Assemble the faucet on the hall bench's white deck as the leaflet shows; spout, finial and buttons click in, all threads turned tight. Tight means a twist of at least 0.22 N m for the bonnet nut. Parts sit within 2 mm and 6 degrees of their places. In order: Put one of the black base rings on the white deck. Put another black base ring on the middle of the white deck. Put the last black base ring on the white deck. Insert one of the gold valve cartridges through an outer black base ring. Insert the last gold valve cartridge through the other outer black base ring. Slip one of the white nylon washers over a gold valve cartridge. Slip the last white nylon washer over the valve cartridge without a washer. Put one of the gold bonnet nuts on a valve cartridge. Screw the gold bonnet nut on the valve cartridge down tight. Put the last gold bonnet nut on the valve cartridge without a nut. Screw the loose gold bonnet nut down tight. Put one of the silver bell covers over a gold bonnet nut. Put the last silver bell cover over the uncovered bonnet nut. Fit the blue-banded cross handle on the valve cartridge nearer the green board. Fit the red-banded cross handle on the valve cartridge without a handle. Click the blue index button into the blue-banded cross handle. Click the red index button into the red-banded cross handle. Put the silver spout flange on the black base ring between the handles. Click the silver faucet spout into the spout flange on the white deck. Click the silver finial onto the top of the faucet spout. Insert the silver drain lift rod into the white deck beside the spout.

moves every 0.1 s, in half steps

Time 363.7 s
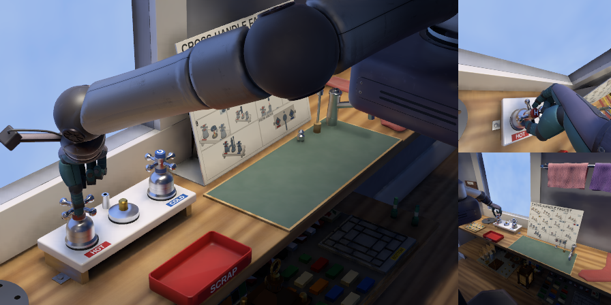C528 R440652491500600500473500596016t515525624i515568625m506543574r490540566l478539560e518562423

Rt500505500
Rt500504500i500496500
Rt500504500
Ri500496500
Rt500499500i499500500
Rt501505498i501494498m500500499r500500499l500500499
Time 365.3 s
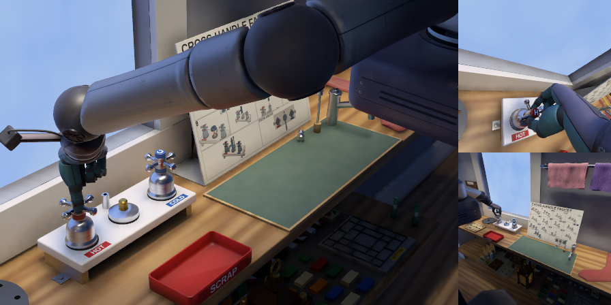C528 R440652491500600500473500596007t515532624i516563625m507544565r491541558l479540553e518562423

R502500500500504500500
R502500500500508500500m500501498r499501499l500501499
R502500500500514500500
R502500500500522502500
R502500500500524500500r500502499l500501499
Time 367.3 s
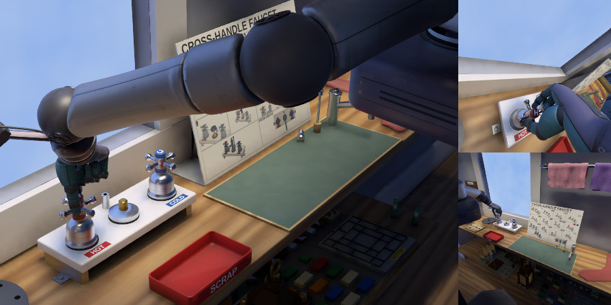C528 R440652491500600500491500600015t515526624i516568625m507545563r490543556l478542551e517565425

Rt500497500i499502500m500498507l500499503
R502500502m500498507r500498507l501498506
R502498502m500500506r500500504l500500503
R502492500m500501504r500500504l500500503e503502496
R502486500m500501503r500500502l500500502
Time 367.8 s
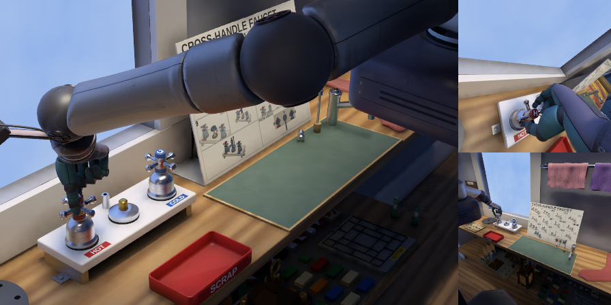C528 R440651491500600500491500600018t515524624i515570625m507543573r490541563l478540557e517565425

R502486500r500500502
R502488500r500500502
R502492500l501500501
Rr500499501
Rm500500501
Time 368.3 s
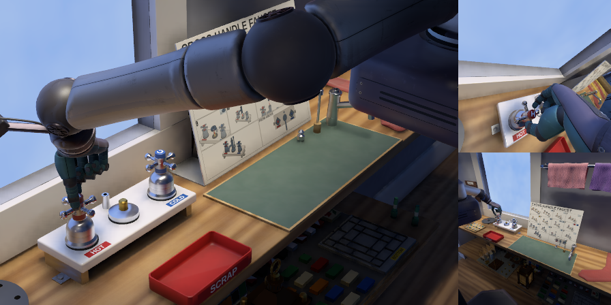C528 R440649491500600500491500600018t515524624i515570625m507543574r490540566l479539560e517564424

Rl500499501
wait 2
Rt500498501i500502501
Rt500491502i501511502m499501511
Rt500479502i503522502m498511532
Rt500471499i506526499m497543547
Rt500473497i506524497m500557538
Ri506515497m502545518
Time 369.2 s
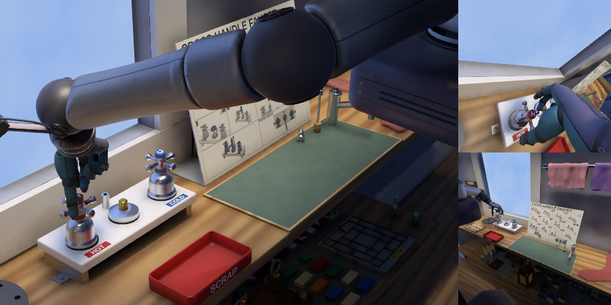C528 R440649491500600500491500600079t515495625i521598626m504579623r490540566l478539560e517564424

Rm502526502
Rm501511499
hold
R504496503500498500500t500511501i500488500m500488500
R505488505500496500500m500487500
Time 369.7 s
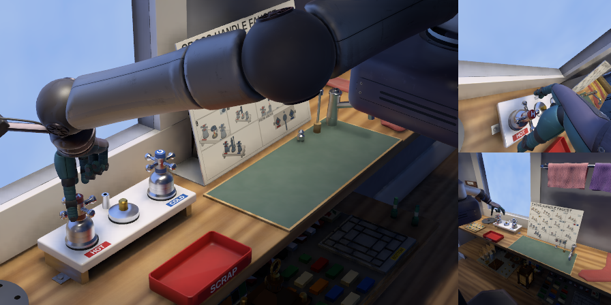C528 R440649491500600500491500600096t515488623i524604625m506605625r490540566l478539560e517564424

R516480517500494500500t500515501i500489500m500488500
R533476536500490502500t500512500i500489500m500488500
R552478559500486502500t500513500i500487500m500488500
R569486578500486500500t500513500i500488500m500488500e496454497
R581494592500486500500t500502500i500501500m500499500e489452508
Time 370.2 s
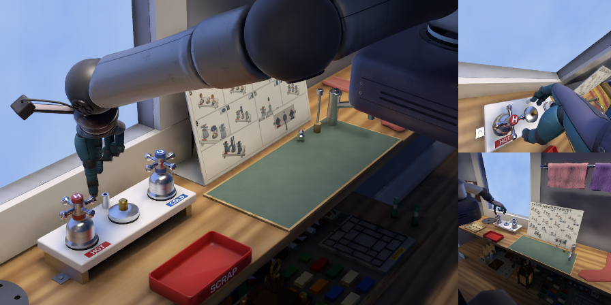C528 R447644500500600499483500598055t515511624i524580625m506581625r490540566l478539560e517556422

R586500599502486500500t500506500i500499500m500498500r500500499l500500499
R588502599502486500500t500502500i500495500m500495500r500500501l501500500
R588504599500486500500t500504500i500495500m500495500r500500501
R588506599500486500500t500499500i500499500m500499500
R584506594500486500500t500508499i500497499m500498499r500500499l500500499
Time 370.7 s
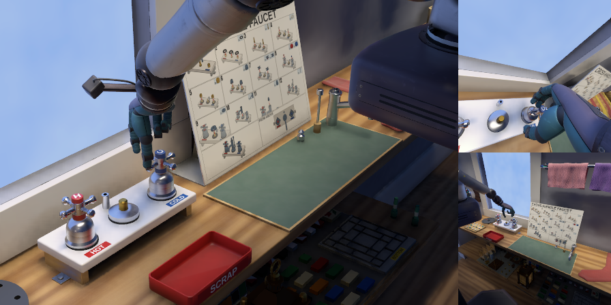C528 R466645522500600499472501596046t515516624i524577625m506577625r490540567l479539560e509538436

R583506592502486498500t500501500i500499500m500499500l499500500
R583502592502486498500t501507499i499496499m500496499l500500499e481372748
R582502596502486500500t500499500i500500501m500500501r500500501l500500501e508406746
R582502596500484502500r500500501e529438727
R584504596500484502500
